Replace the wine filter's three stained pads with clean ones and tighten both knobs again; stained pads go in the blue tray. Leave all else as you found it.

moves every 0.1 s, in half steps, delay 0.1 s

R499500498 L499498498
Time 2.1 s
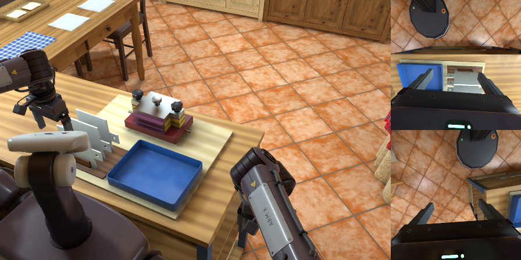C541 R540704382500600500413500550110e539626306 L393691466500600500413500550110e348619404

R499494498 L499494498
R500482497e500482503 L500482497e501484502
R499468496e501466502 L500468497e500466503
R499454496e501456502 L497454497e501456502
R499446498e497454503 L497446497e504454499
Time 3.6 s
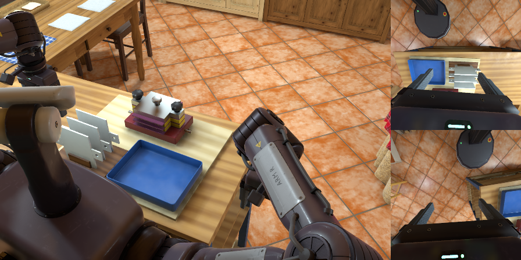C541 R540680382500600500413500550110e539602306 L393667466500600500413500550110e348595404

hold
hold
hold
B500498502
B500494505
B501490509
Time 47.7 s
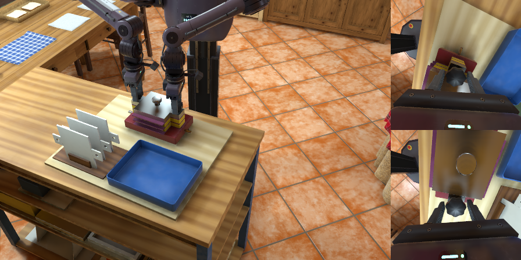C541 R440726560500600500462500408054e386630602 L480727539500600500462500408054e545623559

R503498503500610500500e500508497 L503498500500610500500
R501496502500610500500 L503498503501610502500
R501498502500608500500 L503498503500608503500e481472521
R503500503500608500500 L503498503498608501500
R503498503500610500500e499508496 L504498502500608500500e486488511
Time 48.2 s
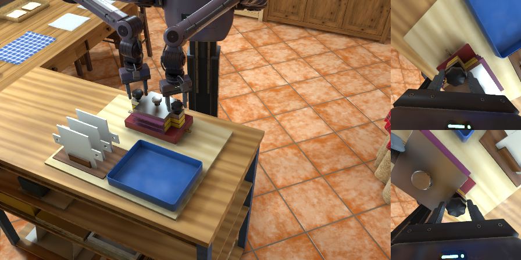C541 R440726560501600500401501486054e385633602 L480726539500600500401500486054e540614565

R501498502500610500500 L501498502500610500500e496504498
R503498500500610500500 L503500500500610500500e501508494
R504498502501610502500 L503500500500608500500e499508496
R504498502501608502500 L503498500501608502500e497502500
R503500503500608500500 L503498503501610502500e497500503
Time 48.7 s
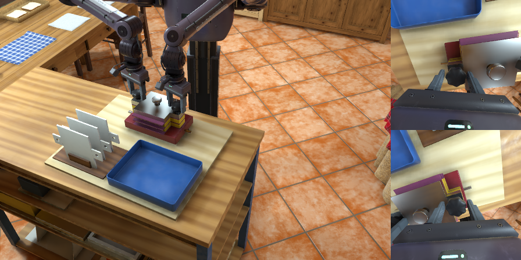C541 R440726560500600500438500579054e384635602 L480727539500600500438500578054e540615565

R501498502498610501500e503492497 L503498503498610501500e497502500
R503498503500610500500 L503498503498610501500e496504498
R503498503500608500500 L503498500500608500500e494502499
R501500502500610500500 L503500500500608500500e496504498
R501498502500610500500e502500496 L501498502500610500500e499504498
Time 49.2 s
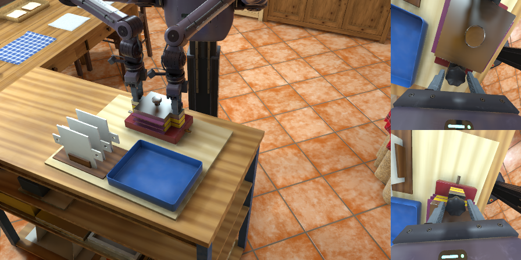C541 R440726560500600500537500593054e384635602 L480726539500600500537500593054e539614565

R501498502500610500500e506488495 L503498503500610500500e499506498
R504498502500608500500 L503498503500608500500
R504498502500600500500e502502496 L503498503500600500500
R503498503500586500500 L501498502500586500500
R501498504500552500500 L501498502500552500500
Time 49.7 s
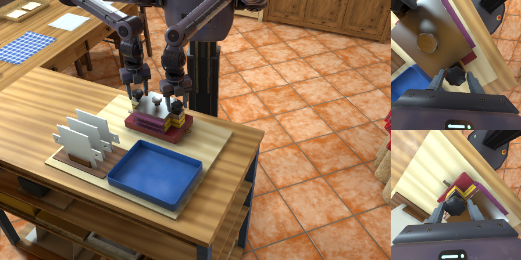C541 R440726560500600500598500520054e384635602 L480726539500600500598500520054e537611568

hold
R503498500500502500500 L504500502500502500500
R503498500500500500477 L504500502500500500477
hold
hold
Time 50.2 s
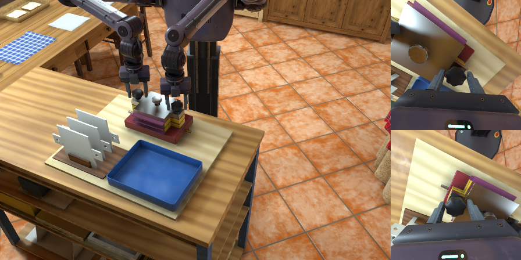C541 R440726560500600500600500505054e384635602 L480727539500600500600500505054e536611569

hold
L503498503
hold
R504498502500492500500 L503498503500492500500
R504498502500454500500 L503498503500454500500
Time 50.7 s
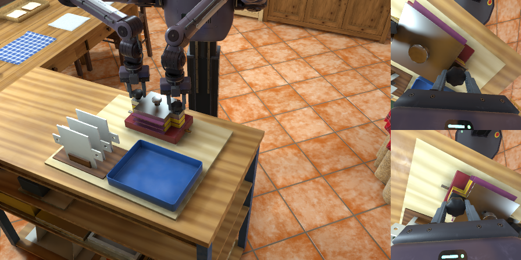C541 R440726560500600500600500505042e384635602 L480727539500600500600500506042e536611569

R504498502500412500500e505490496 L503498503500412500500
R504498502500394500500 L503498503500394500500
R504498502500390500500 L503498503500390500500
R504498502500390500500e506488498 L503498503500390500500
R504498502500390500500 L501498502500390500500
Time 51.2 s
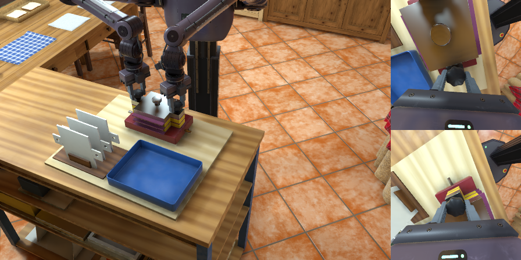C541 R440726560500600500561500579042e385632602 L480726539500600500561500579042e542618562

R504498502500392500500 L501498502500392500500
R504498502500392500500e506488495 L501498502500392500500
R504498502500390500500 L501498502500390500500
R504498502500390500500 L501498502500390500500
R504498502500390500500e507488497 L501498502500390500500
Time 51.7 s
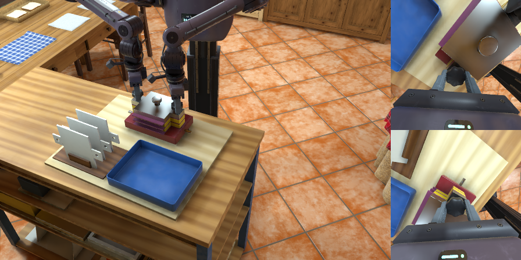C541 R440726560500600500462500593042e386630602 L480726539500600501462500593042e547627557

R504498502500390500500 L501498502500390500500
R504498502500390500500 L501498502500392500500
R504498502500390500500e509486495 L503498500500392500500e497512497
R504498502500392500500e505494496 L503498500500390500500e493500501
R504498502500392500500 L503498500499390498500e493502501
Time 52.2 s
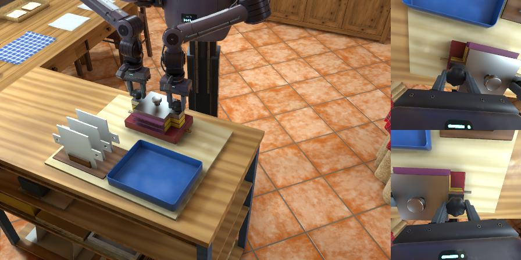C541 R440726560500600500403500524042e387627602 L480726540500600501403500524042e549632555

R504498502500390500500 L503498500500390500500e494504499
R506498501500390500500e503498497 L503498500500390500500e493500501
R506498501500390500500 L503498500500392500500e491498502
R506498501500390500500e497512497 L503498500500392500500e494502499
R506498501500390500500 L503498500502390499500e491498502
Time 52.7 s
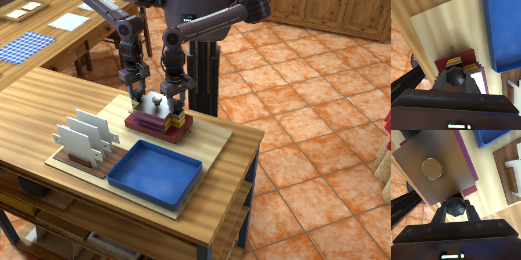C541 R440726560500600500438500421042e387627602 L479726539499600500438500422042e549632555

R506498501500392500500 L504498502502390499500e493500501
R506498501500390500500 L504498502500390500500e493500501
R506498501500392500500e496512498 L504498502500392500500e494506499
R506498501500400500500 L504498502502400499500e493502501
R504498502500412500512 L504498502500414500512
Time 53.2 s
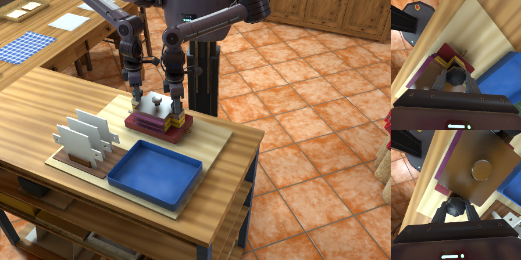C541 R440726560500600500535500406042e387627602 L479726539500600500536500407042e548632555

R504498502500446500500 L504498502500448500500
hold
hold
R504498502 L504498502501500502500
hold
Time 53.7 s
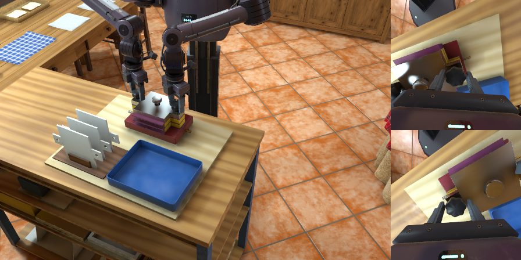C541 R440726560500600500564500423054e387627602 L480726539500600500563500423054e549633555

L501498504500500500500
hold
hold
hold
hold
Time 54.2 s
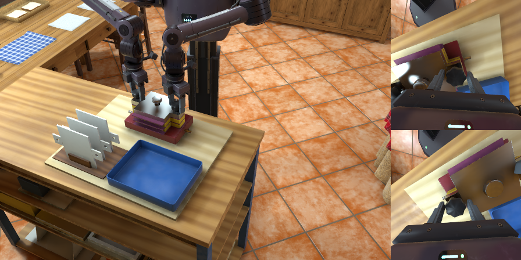C541 R440726560500600500563500423054e387627602 L480726539500600500563500423054e549633555

R503498503500546500500 L503500500500546500500e492484506
R501498502500592500500 L503500500500592500500
R501498502500608500500 L503498503500608500500
R501498502500608500500e499510496 L503498503500610500500e486472511
R504498502498610501500 L504498502500610500500
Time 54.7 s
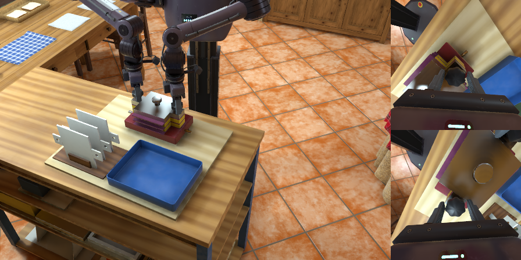C541 R440726560500600500503500400054e386629602 L480726539500600500503500400054e547627557

R504500502498610501500 L504498502500608500500
R503500503500610500500e497510497 L503500503500608500500e483470517
R501498502500610500500 L501498502498610501500
R503498503500608500500 L501498502498610501500
R503498503500608500500 L503498503500608500500e478472520
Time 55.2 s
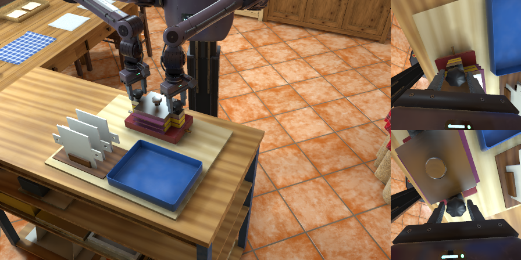C541 R440726560500600500415500447054e385633602 L480726539500600500415500448054e543619562

R503498500498610501500 L503498503500608500500
R501498502498610501500e500506497 L503498503500610500500
R503498503500608500500 L504500502500610500500e491494508
R503498503500608500500 L503498500501608502500e502508496
R504500502500610500500e503498497 L503498500501608502500e501508494
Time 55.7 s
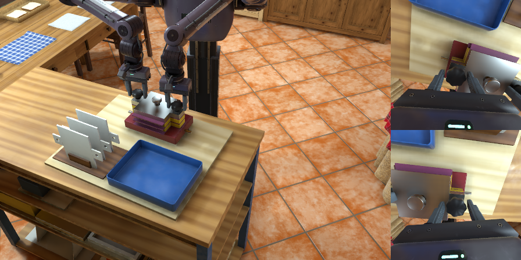C541 R440726560500600500412500547054e384635602 L480726540501600500412500547054e540614565

R503498500500610500500e505488496 L503498500500610500500e499504498
R501498502500608500500 L503498503498608501500e496504498
R503498503500610500500 L501498504498608501500e496502501
R503498503500610500500 L501498502500610500500e494500502
R501498502500610500500e502502496 L503500500500610500500e496504498
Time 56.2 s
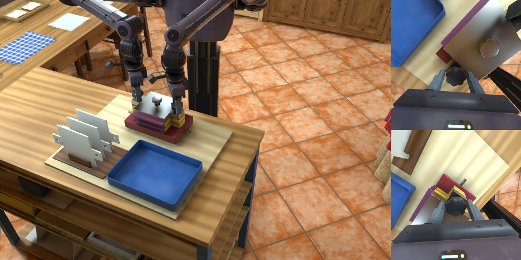C541 R440726560500600500496500600054e384635602 L480726539500600500496500600054e539614566

R501498502500608500500e506488495 L503500500500608500500e499504498
R504498502500608500500 L503500503500608500500e499506496
R504498502500610500500 L503498503500610500500e496500501
R501500502500608500500 L503498503500608500500
R500500503500600500500 L501498502500600500500
